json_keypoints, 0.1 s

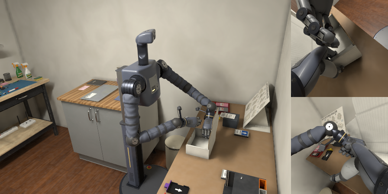R 364 122 949, -22 88 -41, 97 25 2, 80, tips 15 -1 124, 21 94 125, 4 94 125, -13 95 121, -27 95 107. L 467 117 825, 0 3 -100, 2 100 3, 5, tips 16 -39 123, 21 -59 124, 4 -59 123, -12 -60 121, -27 -60 109. Base. Camera 730 -1289 1789, -43 81 -41, 89 44 -7
{"right": {"points": [390.1, 15.8, 998.6, 315.1, 109.4, 948.3, 412.1, 134.3, 949.9], "thumb": [15.2, -1.0, 124.5], "index": [20.9, 93.8, 125.2], "middle": [4.0, 94.4, 125.5], "ring": [-12.5, 94.8, 121.3], "little": [-27.1, 94.5, 107.2]}, "left": {"points": [467.3, 113.2, 944.8, 467.5, 129.3, 825.2, 467.1, 104.6, 824.4], "thumb": [15.7, -39.4, 122.5], "index": [21.2, -58.8, 123.9], "middle": [3.9, -59.5, 122.7], "ring": [-12.2, -59.7, 120.5], "little": [-27.3, -59.8, 109.2]}, "base": [0.0, 0.0, 0.000]}

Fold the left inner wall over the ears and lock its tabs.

{"right": {"points": [382.9, 26.7, 974.1, 311.7, 126.5, 930.7, 409.9, 146.0, 929.9], "thumb": [15.3, -1.1, 123.9], "index": [21.1, 94.8, 125.1], "middle": [4.0, 95.5, 125.3], "ring": [-12.6, 94.3, 121.2], "little": [-27.3, 95.8, 107.0]}, "left": {"points": [467.3, 115.4, 938.5, 467.0, 130.1, 819.0, 466.7, 110.1, 818.2], "thumb": [16.6, -49.7, 119.0], "index": [20.5, -51.5, 121.7], "middle": [4.0, -56.7, 121.8], "ring": [-12.1, -58.2, 119.9], "little": [-27.4, -59.7, 109.2]}, "base": [0.0, 0.0, 0.001]}
